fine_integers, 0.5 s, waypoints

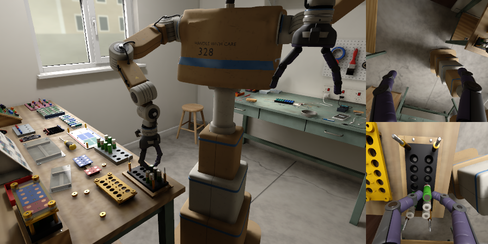R 357 -185 864, 1 0 -100, -94 34 -1, 16, tips 0 -16 146, 0 16 146. L 362 305 1242, 0 0 -100, 0 -100 0, 126, tips 0 75 146, 0 -74 147. Base. Camera 1022 276 1371, -84 -40 -36, -43 90 0
35678,-18492,86440,-18067,25623,-28,1608,0,-1639,14553,0,1629,14610,36202,30491,124186,31402,16,-31,12610,0,7456,14602,0,-7403,14656,0,0,0

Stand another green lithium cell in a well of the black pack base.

35000,-21296,92309,-17109,26256,-57,2183,0,-1914,14543,0,1850,14601,36215,30504,124192,31407,18,-34,12610,0,7456,14602,0,-7403,14656,2,8,1
